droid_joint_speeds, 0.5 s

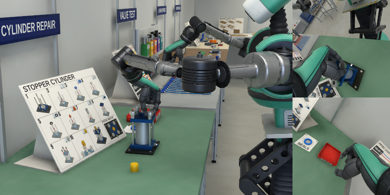R joints 56 78 -30 128 71 -85 43, 446 -288 231, 0 0 -100, 100 -1 0, 23, tips 15 20 124, 15 73 125, 6 44 75, -10 40 66, -22 39 60. L joints 95 43 -88 84 126 -90 -86, 462 130 145, 0 1 -100, 62 78 1, 8, tips 15 -31 123, 15 -65 125, 6 -43 68, -10 -40 61, -21 -39 55. Torso joints 270. Base. Camera 178 1563 525, 20 -96 -22, -98 -20 0

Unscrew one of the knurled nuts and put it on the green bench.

[0.00, -0.01, 0.00, 0.00, -0.01, 0.00, 0.00, 0.76, 0.000, 0.000, 0.000, 0.000, 0.000, 0.000, 0.000, 0.000, 0.000, 0.000, 0.000, 0.000, 0.000, 0.000, 0.000, 0.17, 0.61, -0.21, 0.93, -0.82, 1.14, 2.27, 1.00, 0.000, 0.000, 0.000, 0.000, 0.000, 0.000, 0.000, 0.000, -0.006, 0.000, -0.002, -0.005, -0.002, -0.002, -0.006, 0.001, 0.000, 0.000, 0.000]
